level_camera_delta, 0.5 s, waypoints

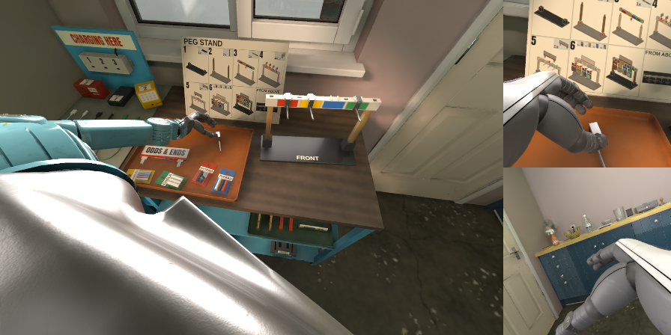R 500 503 -233, 45 34 83, 89 -25 -38, 96, tips 15 -12 123, 21 106 124, 4 106 125. L -146 539 550, 72 68 16, 21 0 -98, 46, tips 15 -16 125, 21 -77 125, 4 -77 125. Base. Head 38 55. Camera 603, 0 82 57, 100 0 0

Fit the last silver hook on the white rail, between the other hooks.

R500500500 L508528500500503500499t500498500i500502500m500502500 B500500500 E499500
